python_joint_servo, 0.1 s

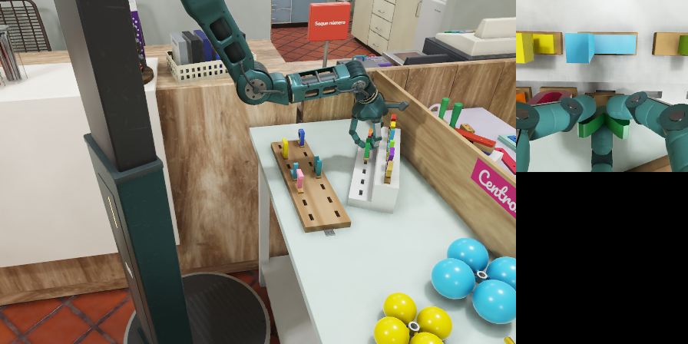R joints 26 20 77 22 -57 138, 543 -200 92, 10 -11 -99, -99 -14 -9, 14, tips 0 -15 151, 12 7 151, -16 9 152. Torso joints 832. Base. Camera -312 -825 677, 48 67 -56, 81 -58 -1
arm.servo_j([0.462, 0.347, 1.348, 0.392, -0.994, 2.404])
arm.gripper.move(0.014)
arm.move_thumb(0.000, -0.015, 0.151)
arm.move_index(0.012, 0.007, 0.151)
arm.move_middle(-0.016, 0.009, 0.152)
torso.move(0.832)
base.move(0.000, 0.000, 0.000)

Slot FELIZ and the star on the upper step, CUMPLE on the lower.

arm.servo_j([0.462, 0.348, 1.332, 0.395, -0.981, 2.397])
arm.gripper.move(0.001)
arm.move_thumb(0.000, -0.013, 0.150)
arm.move_index(0.009, 0.005, 0.149)
arm.move_middle(-0.010, 0.005, 0.149)
